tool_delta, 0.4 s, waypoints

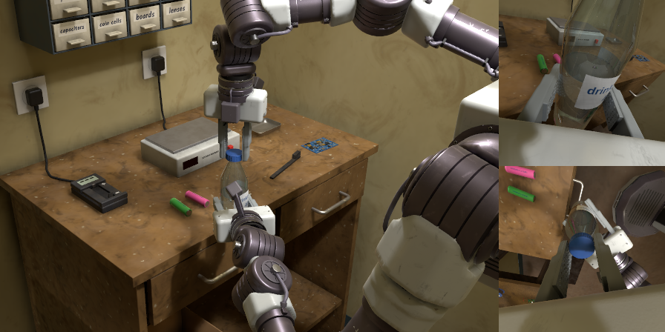R -15 525 1020, 0 100 0, 97 0 -23, 32. L -20 635 1041, -22 14 96, 97 0 23, 54. Camera 721, 1 47 88, 100 -3 0

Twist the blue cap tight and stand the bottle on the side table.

R499501503500500595494 L502500499500501500494
